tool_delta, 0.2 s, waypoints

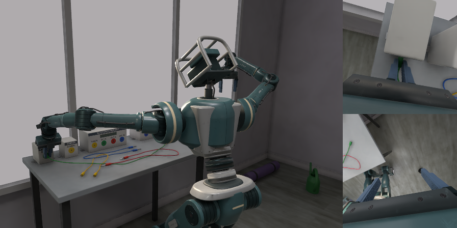R 366 197 1688, 0 100 0, 86 0 50, 110. L -631 510 1297, -26 92 29, 74 0 67, 11. Base. Camera 562, 0 21 98, 100 -2 0

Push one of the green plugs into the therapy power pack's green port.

R501500500 L515506502500506501489 B500500500
